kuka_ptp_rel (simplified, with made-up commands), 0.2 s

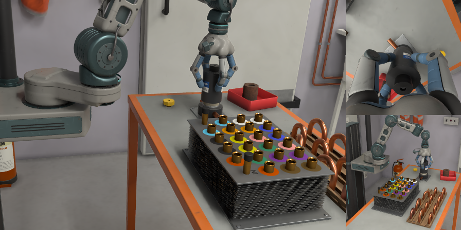R joints 38 -53 18 101 0 61 -78, 560 0 114, 0 0 -100, -7 100 0, 60, tips 0 -40 157, 39 0 157, 0 39 157, -39 0 157. Torso joints 594. Base. Camera 44 -1222 531, 28 88 -38, 96 -28 6

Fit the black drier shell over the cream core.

PTP_REL {A1 0.08, A2 -0.18, A3 1.02, A4 1.00, A5 0.03, A6 -2.01, A7 0.07}
GRIP(44.5)
SET_thumb({thumb_x 0.0, thumb_y -1.3, thumb_z 0.4})
